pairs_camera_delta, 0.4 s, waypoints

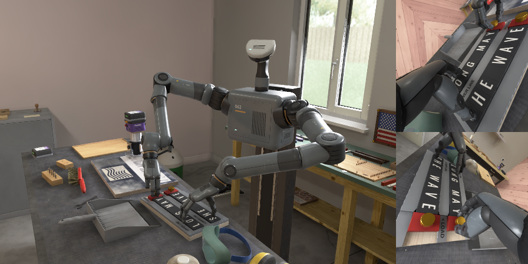R -180 251 1426, -1 96 27, 14 27 -95, 19, tips 18 29 123, 25 64 124, 6 64 124, -13 42 57. L 4 308 1252, -3 97 25, 99 -1 16, 96, tips 17 9 122, 29 -106 123, 6 -107 125, -18 -107 121. Base. Camera 674, 1 -96 -27

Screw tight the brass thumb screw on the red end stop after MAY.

R: position x=-1 y=+2 z=+0 rotation rx=-0.4 ry=+14.2 rz=+3.8 grip=-14 thumb thumb_x=+0 thumb_y=+11 thumb_z=-3 index index_x=+0 index_y=-7 index_z=-2 middle middle_x=+0 middle_y=-5 middle_z=-2 ring ring_x=+0 ring_y=-1 ring_z=+1 | L: position x=+1 y=+7 z=+2 rotation rx=+0.6 ry=+0.3 rz=-1.4 thumb thumb_x=+1 thumb_y=-1 thumb_z=+0 middle middle_x=+0 middle_y=+3 middle_z=+1 | base forward=+0 left=+0 turn_left=+0.0
